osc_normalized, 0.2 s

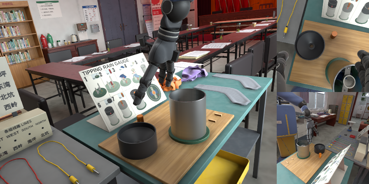R 659 282 226, 30 22 -93, 61 -79 1, 152, tips 0 -92 177, 15 90 178, -15 90 178. Camera 62 497 456, 90 -25 -35, -30 -94 -12

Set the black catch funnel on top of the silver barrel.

[0.008, 0.239, -0.176, 0.001, 0.003, 0.070, -1.00, 0.000, 0.000, 0.000, 0.000, 0.000, 0.000, 0.000, 0.000, 0.000]
